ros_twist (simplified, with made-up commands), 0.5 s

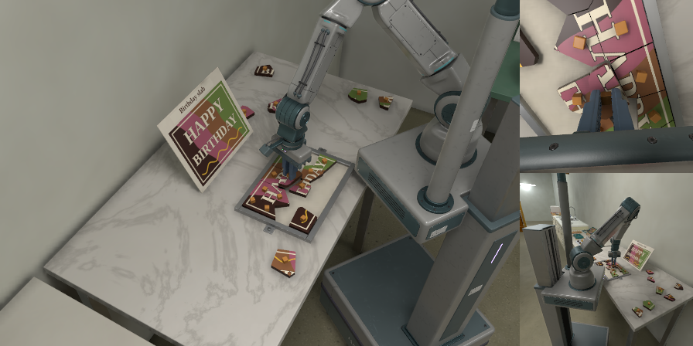R 224 400 52, 0 0 -100, 96 29 0, 12. Base. Camera -635 915 1124, 61 -30 -73, -44 -90 0

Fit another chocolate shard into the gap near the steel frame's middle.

twist: {linear: {x: 0.000, y: -0.001, z: -0.021}, angular: {x: 0.00, y: 0.00, z: -0.07}}
gripper: {position: 0.011}
cmd_vel: {linear: {x: 0.000, y: 0.000}, angular: {z: 0.000}}
